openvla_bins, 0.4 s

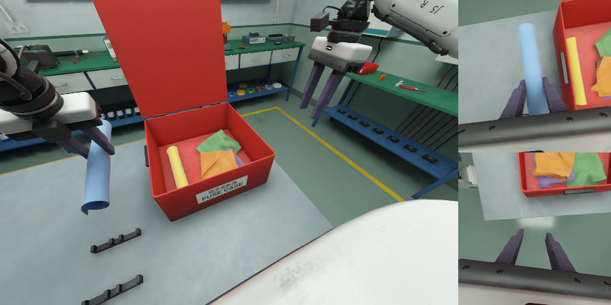R 239 -129 455, -7 73 68, -21 -68 70, 51. L -339 -2 399, -15 46 87, 91 -28 31, 37. Base. Head -25 45. Camera 1302, 0 -71 -71

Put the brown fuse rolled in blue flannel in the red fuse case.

128 128 128 128 128 128 101 169 90 154 129 132 133 54 128 128 128 128 128
